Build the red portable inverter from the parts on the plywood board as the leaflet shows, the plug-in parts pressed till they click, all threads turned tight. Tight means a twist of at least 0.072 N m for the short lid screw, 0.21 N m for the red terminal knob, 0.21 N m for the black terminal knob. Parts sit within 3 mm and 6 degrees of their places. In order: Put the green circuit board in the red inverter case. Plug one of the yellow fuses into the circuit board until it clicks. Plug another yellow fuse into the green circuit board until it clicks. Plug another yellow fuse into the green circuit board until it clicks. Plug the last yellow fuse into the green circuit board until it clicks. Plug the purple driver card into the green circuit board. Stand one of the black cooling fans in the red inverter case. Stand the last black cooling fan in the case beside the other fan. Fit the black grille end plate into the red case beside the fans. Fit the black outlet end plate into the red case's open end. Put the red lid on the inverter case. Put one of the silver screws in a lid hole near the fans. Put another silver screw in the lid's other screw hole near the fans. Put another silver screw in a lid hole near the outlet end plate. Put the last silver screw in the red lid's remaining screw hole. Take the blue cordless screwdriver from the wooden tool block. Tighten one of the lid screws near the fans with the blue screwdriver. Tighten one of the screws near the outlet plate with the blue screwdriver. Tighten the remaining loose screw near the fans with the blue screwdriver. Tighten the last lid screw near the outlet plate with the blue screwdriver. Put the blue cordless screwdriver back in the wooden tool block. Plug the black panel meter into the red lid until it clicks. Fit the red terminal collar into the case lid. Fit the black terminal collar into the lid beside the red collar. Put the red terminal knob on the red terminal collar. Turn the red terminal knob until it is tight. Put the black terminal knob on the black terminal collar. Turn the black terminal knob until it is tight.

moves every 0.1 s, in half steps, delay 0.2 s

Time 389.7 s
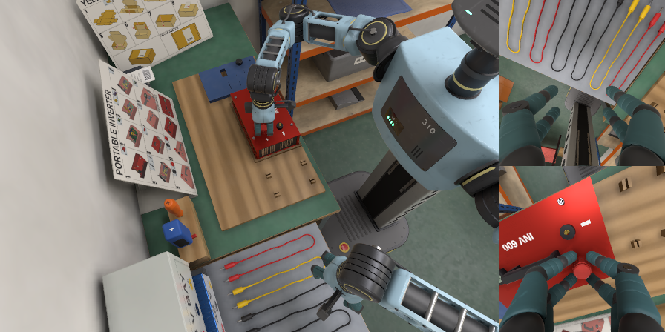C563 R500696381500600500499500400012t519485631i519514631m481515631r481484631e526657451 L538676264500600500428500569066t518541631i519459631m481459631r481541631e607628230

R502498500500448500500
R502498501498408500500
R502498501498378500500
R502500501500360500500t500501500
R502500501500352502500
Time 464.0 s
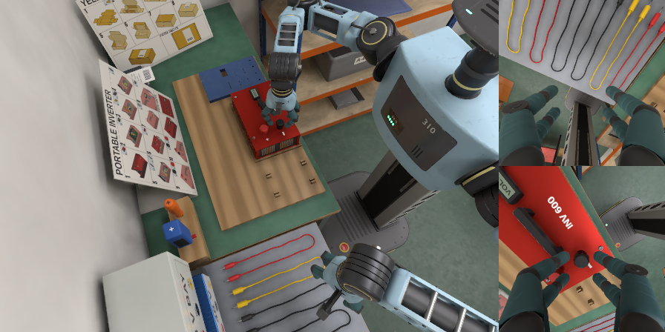C563 R513690385500600500599500487033t518475631i519524631m481525631r481473632e531652458 L538676264500600500428500569066t518541631i519459631m481459631r481541631e607628230

R514498497498364500500e500496500
R516498500498364500500e503494503
R518498506500366500500e506496509
R516500508500370502500
R515500511500388500500
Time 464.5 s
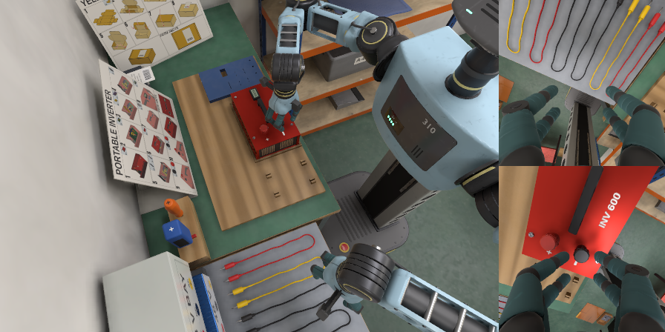C563 R515690384501600500563500577033t518475631i519525631m481525631r481475631e531651457 L538676264500600500428500569066t518541631i519459631m481459631r481541631e607628230

R513500509498412500500
R510508508500448500500
R505514505500476500500
R504522501
R502524501
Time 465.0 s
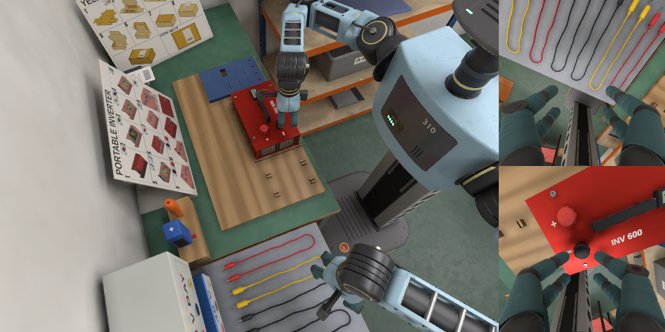C563 R518691386500600500500500600033t518475631i519525631m481525631r481475631e533650459 L538676264500600500428500569066t518541631i519459631m481459631r481541631e607628230

R502522501
R502518501
R502512500
R502508500t500505500i500494500m500495500r500506500
Rr500510500
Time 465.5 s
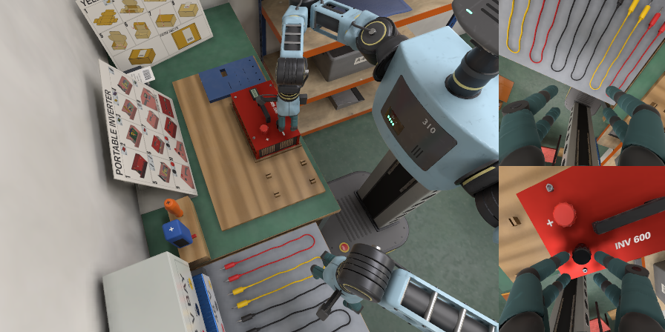C563 R518695386501600500499500600033t518475631i519525631m481525631r481475631e534651460 L538676264500600500428500569066t518541631i519459631m481459631r481541631e607628230

Rt500505500m500495500r500505500
R502500501t500505500m500495500r500505500
Rt500501500i500500499m500495500r500504500
Rt500501500i500497500m500499500r500501500
Rt500512495i500481493m500484493r500516493
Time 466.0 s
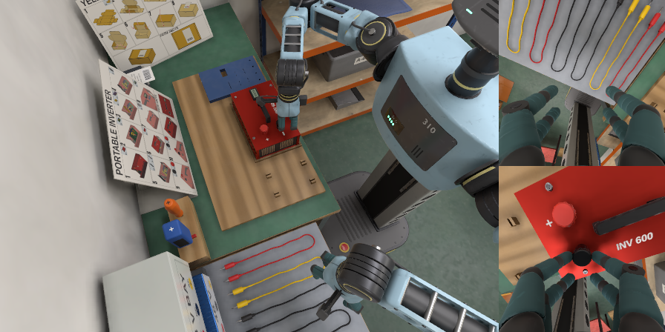C563 R518696386500600500499500600024t518480632i519521632m481519631r481482631e534651460 L538676264500600500428500569066t518541631i519459631m481459631r481541631e607628230

Rt500523489i500465482m500470483r500530482
R502500500500504500500t500529484i500457472m500462474r500538474
R501498498500524500500t500528485i500459473m500474481r500526481
R499498494500548500500i500459474m500474483r500525483
R498498490500566500500
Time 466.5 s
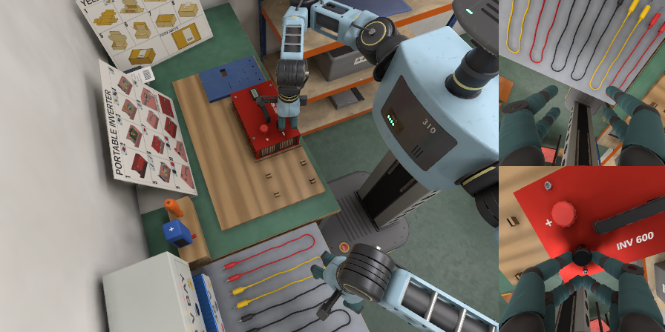C563 R518696385501600500500500600020t518483630i519519631m481506626r481496626e534651460 L538676264500600500428500569066t518541631i519459631m481459631r481541631e607628230

R496498491500572502500t501527486
R492498492500574502500
R490498492499576502500t501526487i500462476m500476483
R488498495499576502500t501525488i500463477m500476484r500524484
R488498495500576502500i500464478m500477484r500523484
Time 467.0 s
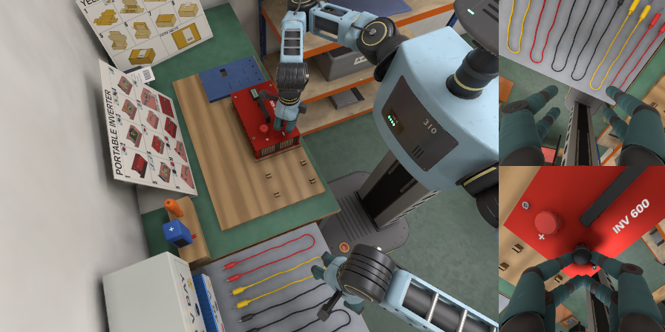C563 R518696383501600500545499589017t517483630i519517630m481505626r481496626e532653457 L539676264500600500428500569066t518541631i519459631m481459631r481541631e607628230

R489498497500576500500t502524489i499464479m500478485r500522485
R487498499500578500500m500478486
R486498501500578502500t502523489i499465480m500479486r500521486
R486498503500578502500i499466480
R488498501500576502500t502523489i499466480m500480487r500520487
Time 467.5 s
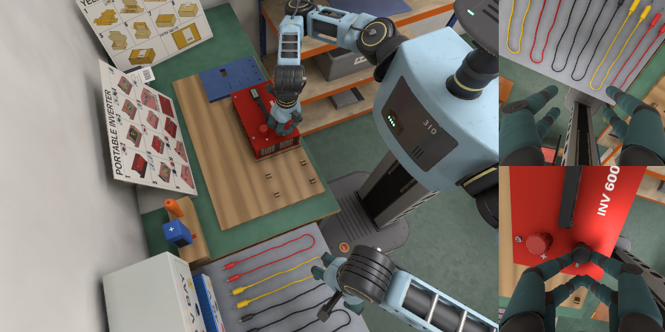C563 R516696381501600500588500548019t517483630i519518631m481505626r481495626e530655455 L538677264500600500428500569066t518541631i519459631m481459631r481541631e607628230

R488498503500572500500t502523490i499466481m500480488
R492498508500552500500t502521490i499468482m500481488r500519488
R495498512t502520491i498470484
Ri498471485m500483490r500518490
Rt502519492i498472485r500517490
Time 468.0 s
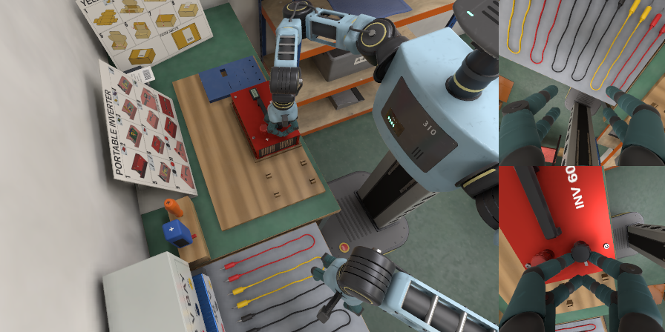C563 R514696379500600499600500507015t517484630i519516630m481506627r481495626e529656454 L538677263500600500428500569066t518541631i519459631m481459631r481541631e607628230

R499498513502504501500t502518492i498473486m500484491r500516491
Ri498473486
Ri498474486m500485491r500515491
Rt501513495i498480491m500489494r500512494
Rt501505499i499493498m500496498r500504498
Rt500499500i500501500m500501500r500499500
Rt501497500i500503500m500503500r500497500
